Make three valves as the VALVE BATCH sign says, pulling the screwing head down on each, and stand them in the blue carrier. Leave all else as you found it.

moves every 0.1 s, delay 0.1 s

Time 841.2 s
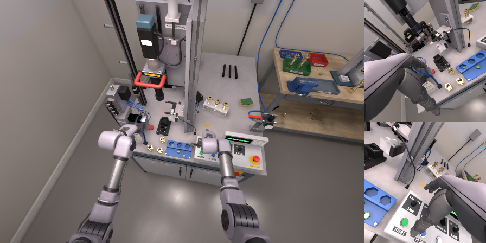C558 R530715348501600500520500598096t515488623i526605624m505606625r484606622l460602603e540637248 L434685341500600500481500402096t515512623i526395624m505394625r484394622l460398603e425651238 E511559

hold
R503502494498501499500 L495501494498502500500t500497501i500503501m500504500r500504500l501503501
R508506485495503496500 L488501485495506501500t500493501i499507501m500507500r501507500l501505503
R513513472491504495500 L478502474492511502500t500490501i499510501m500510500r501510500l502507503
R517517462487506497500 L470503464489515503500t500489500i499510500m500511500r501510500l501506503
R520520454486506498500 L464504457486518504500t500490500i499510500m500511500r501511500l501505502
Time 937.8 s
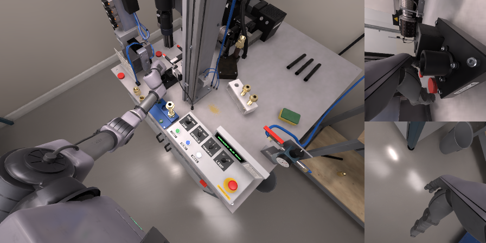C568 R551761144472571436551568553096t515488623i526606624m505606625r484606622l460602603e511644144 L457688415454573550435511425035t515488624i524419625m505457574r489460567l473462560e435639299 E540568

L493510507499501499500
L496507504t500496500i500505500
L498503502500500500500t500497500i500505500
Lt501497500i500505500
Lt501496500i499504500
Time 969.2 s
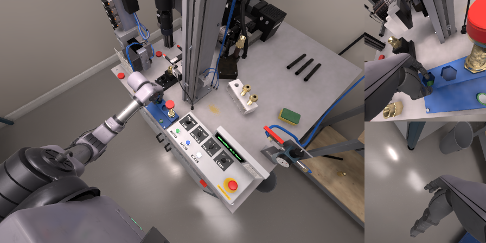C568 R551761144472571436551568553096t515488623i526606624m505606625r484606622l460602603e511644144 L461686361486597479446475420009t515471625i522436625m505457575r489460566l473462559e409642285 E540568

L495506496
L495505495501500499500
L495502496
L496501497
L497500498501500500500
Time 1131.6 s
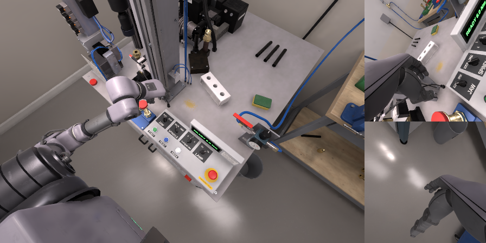C568 R551761144472571436551568553096t515488623i526606624m505606625r484606622l460602603e511644144 L470648341494597523410505458040t515480624i523425625m505426625r489460566l473462560e385631282 E540568

B482523543
B480525546
B483520537
B491511520
hold
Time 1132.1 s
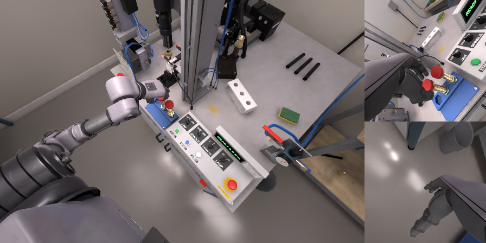C568 R550761144471571436551568553096t515488623i526606624m505606625r484606622l460602603e511644144 L469648341494597523409505458040t515481624i523425625m505426625r489460566l473462560e386630283 E540568

hold
hold
hold
hold
hold
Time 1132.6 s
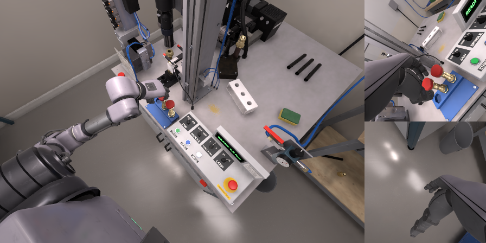C568 R551761144472571436551568553096t515488623i526606624m505606625r484606622l460602603e511644144 L470648341494597523410505458040t515481624i523425625m505426625r489460566l473462560e385631282 E540568

L500495503498500504500
L498488507495500508500
L497477512492502513500
L493467515490505517500
L490455518491510516500
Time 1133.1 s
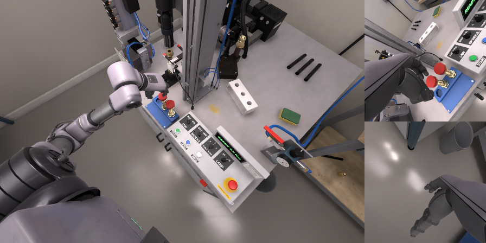C568 R551761144472571436551568553096t515488623i526606624m505606625r484606622l460602603e511644144 L468641344481597515409488460040t515481624i523425625m505426625r489460566l473462560e392631291 E540568

L486445520492514515500
L482439521495516512500
L482441519499517507500
L481441518502518503500
L481442519503518501500
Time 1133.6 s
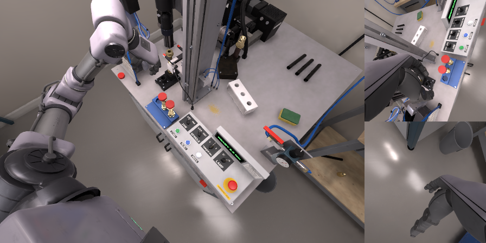C568 R551761144472571436551568553096t515488623i526606624m505606625r484606622l460602603e511644144 L459612355465592516407467487040t515481624i523425625m505426625r489460566l473462560e396610317 E540568

L482441520504519498500
L483442520504518494500
L483443522501513487500
L484441526498508479500
L487445529493502473500
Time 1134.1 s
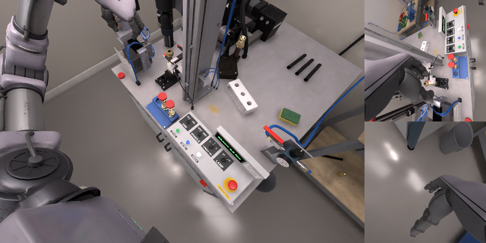C568 R551761144471571436551568553096t515488623i526606624m505606625r484606622l460602603e511644144 L451580366484594529403480514040t515481624i523425625m505426625r489460566l473462560e387583323 E540568

L490448531489497469500
L495455534486492469500
L500463536485489473500
L506477535486487480500
L510489531489486487500
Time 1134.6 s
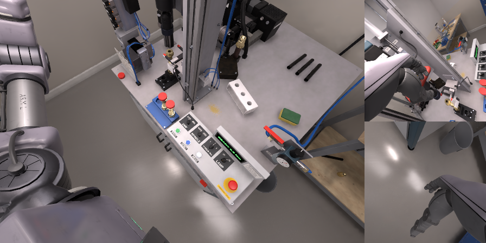C568 R551761144471571436551568553096t515488623i526606624m505606625r484606622l460602603e511644144 L449555383533594510406533502040t515481624i523425625m505426625r489460566l473462560e393576328 E540568

L511502521493490494500
L510510512496494497500
L507510505
hold
L501501501
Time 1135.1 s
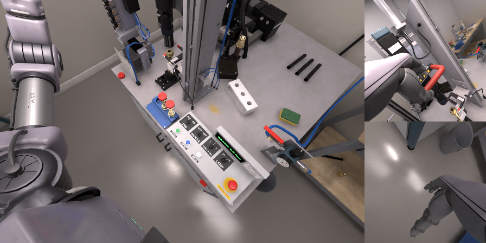C568 R551761144472571436551568553096t515488623i526606624m505606625r484606622l460602603e511644145 L454556390541591505410541487040t515481624i523425625m505426625r489460566l473462560e400578331 E540568

hold
L501502500t500499500i500502500m500502500
L506510501t500496500i500505500m500505500
L510519502m500505500
L511521502500500501500t500496500i500505500m500505500
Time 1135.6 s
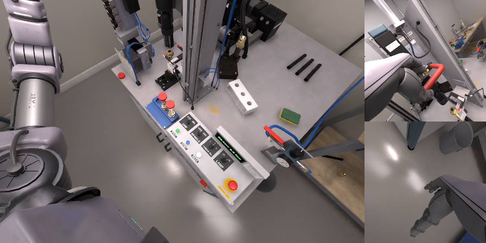C568 R551761144472571436551568553096t515488623i526606624m505606625r484606622l460602603e511644144 L455559391541591505410541487035t515478624i523429625m505429625r489460566l473462560e399579331 E540568

L508517501t500497500m500505500
L505512500t500497501i500501500m500505500
L502506500t500497501m500505500
L501502500t500496500m500505500
Lt499494500m500505500
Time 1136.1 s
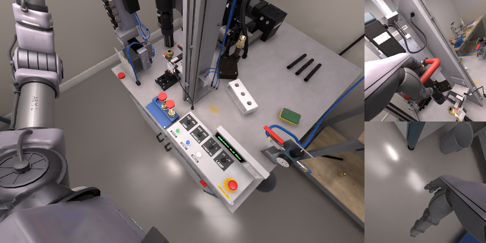C568 R551761144472571436551568553096t515488623i526606624m505606625r484606622l460602603e511644144 L459566391540592505409540487026t516474625i523430626m505437625r489460566l473462560e397583329 E540568

L500500500t499494500m500505500
L500501500t500495500m500505500
L500506500t500495500m500505500
L500512500t500495500m500506500
L499523500500500500500t500495500m500506500r500500501
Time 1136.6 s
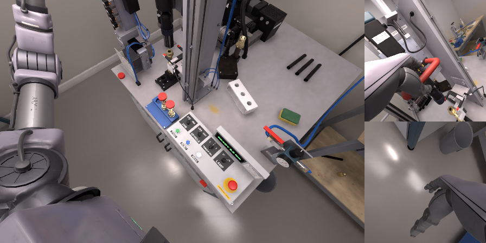C568 R551761144472571436551568553096t515488623i526606624m505606625r484606622l460602603e511644144 L459567391540591506409540487014t515466625i523430626m505444626r489459564l473462560e397583329 E540568

L499535500t500495500
L499544500t500495500
L499547500t500495500
L499544500t501491497i499507499m500505498r500502503l500500499
L499539500t503479490i499514497m500512494r500502501l500500497
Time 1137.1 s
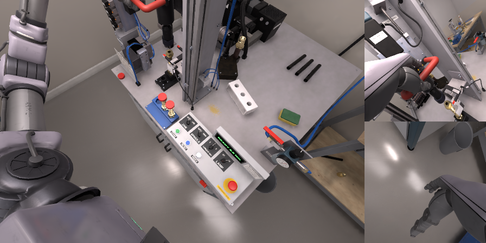C568 R551762145472572436551568553096t515488623i526606624m505606625r484606622l460602603e511644144 L459581391539592508409539489005t515459625i523430626m505449626r488457562l473462560e387584323 E540568

L499532500t505467481i498519494m500518489r500501500
L499525500t505467480i499516494m500517489r500500499
L498517500t503472483r500500499l500500498
Lm500505497l500500498
Lm500504498l500500498
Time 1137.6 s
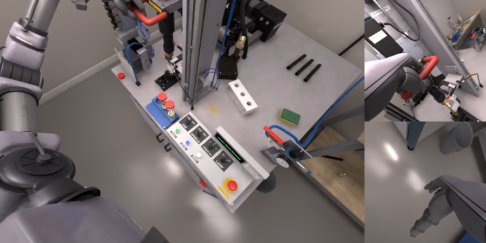C568 R551761145472572436551568553096t515488623i526606624m505606625r484606622l460602603e511644144 L459591391538592508409539489000t517451621i522440623m505462619r488454560l473462556e383584320 E540568

Lr500501499l500500498
L499507500l500499498
L499512500l500499498
L499518499l500499498
L499520499m500506495l500499498
L499519499
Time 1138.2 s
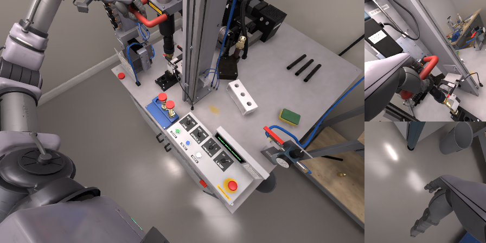C568 R551761145472572436551568553096t515488623i526606624m505606625r484606622l460602603e511644144 L459593391538592508409539489000t517451621i522440623m505462619r488454560l473461553e382584319 E540568

L499517499m500506496l500499499
L499519499i499511496
L499521499
L499520499
L499519498
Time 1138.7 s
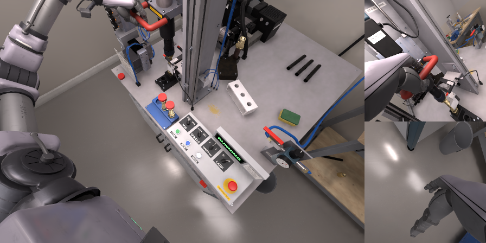C568 R551762145472572436551568553096t515488623i526606624m505606625r484606622l460602603e511644144 L459596391538592509408539489000t517451621i522440623m505462619r488454560l472460551e381584318 E540568

L499519498
L499520498
L499520498
L499520498
L499520498
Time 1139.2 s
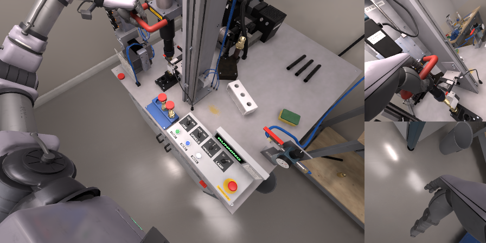C568 R551762145472572436551568553096t515488623i526606624m505606625r484606622l460602603e511644144 L459597391537592510408538490000t517451621i522440623m505463619r488454560l472460551e380583318 E540568

L499520498
L499520498
L499521498
hold
L499520498
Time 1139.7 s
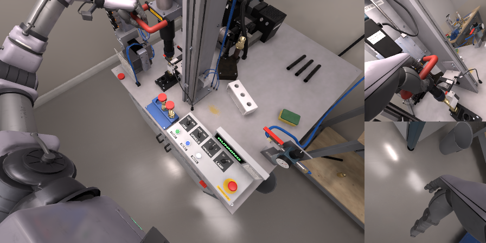C568 R551762145472572436551568553096t515488623i526606624m505606625r484606622l460602603e511644144 L459598391537592510408538490000t517451621i522440623m505463619r488454560l472460551e380583318 E540568

L499521498
hold
L499521498
hold
L499521498
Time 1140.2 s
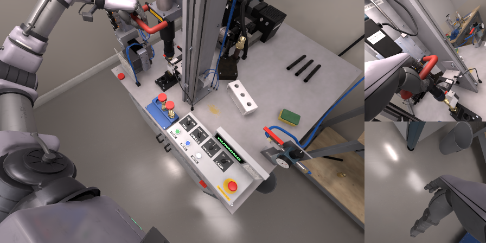C568 R551762145472572436551568553096t515488623i526606624m505606625r484606622l460602603e511644144 L459598391537592510408538490000t517451621i522440623m505463619r488454560l472460551e380583318 E540568

L499521498
L499521498
L499521498
L499521498
L499521498
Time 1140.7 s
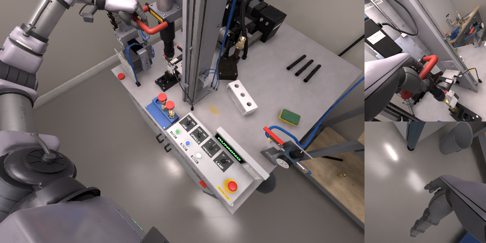C568 R551762145472572436551568553096t515488623i526606624m505606625r484606622l460602603e511644144 L459599391537592510408538490000t517451621i522440623m505463619r488454560l472460551e380583318 E540568

L499522498
hold
hold
L499521498
hold
